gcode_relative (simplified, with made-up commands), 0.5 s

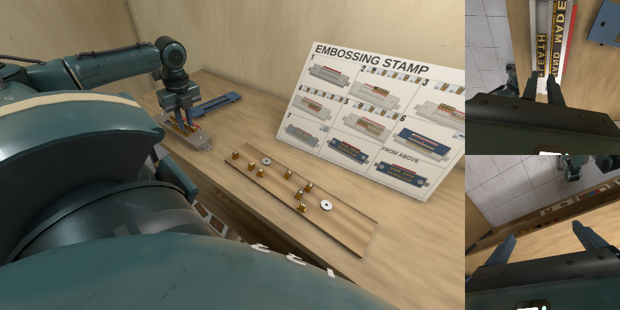R 260 -404 257, 0 0 -100, 0 100 0, 110. L 287 529 68, 0 0 -100, 100 -4 0, 19. Base. Head 49 47. Camera 81 61 444, 45 52 -73, 76 -65 0

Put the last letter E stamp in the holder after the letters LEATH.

T2 G91 G1 X27.1 Y-138.7 Z0.4 A0.1 B-0.2 C-24.4 S18.9
